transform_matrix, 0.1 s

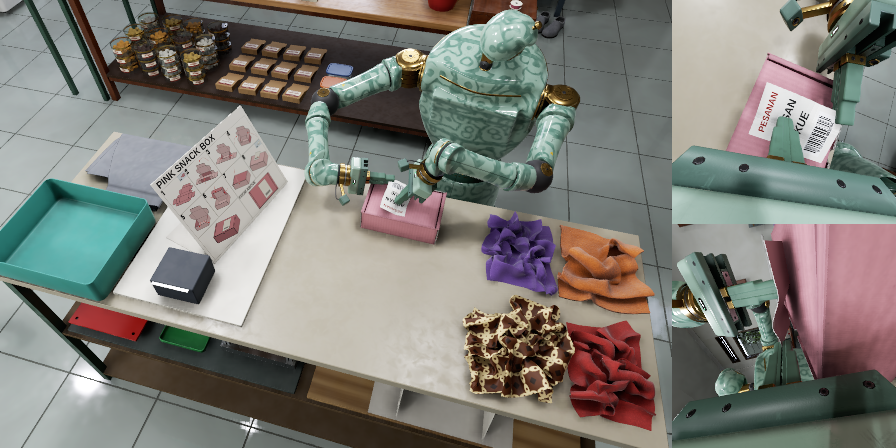R 575 -146 896, -37 92 -9, 5 -8 -100, 0. L 635 -95 892, 15 -47 -87, -96 -30 0, 0. Base. Camera 1533 115 1927, -56 -26 -78, -41 91 0
right matrix: 0.927 0.046 -0.373 0.575 0.375 -0.082 0.923 -0.146 0.012 -0.996 -0.093 0.896; gripper: 0.000
left matrix: 0.255 -0.955 0.149 0.635 -0.830 -0.296 -0.472 -0.095 0.495 -0.003 -0.869 0.892; gripper: 0.000
base: 0.000 0.000 0.000

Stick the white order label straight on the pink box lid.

right matrix: 0.927 0.046 -0.372 0.576 0.375 -0.081 0.923 -0.146 0.012 -0.996 -0.093 0.898; gripper: 0.001
left matrix: 0.255 -0.955 0.149 0.635 -0.830 -0.295 -0.473 -0.095 0.496 -0.003 -0.869 0.892
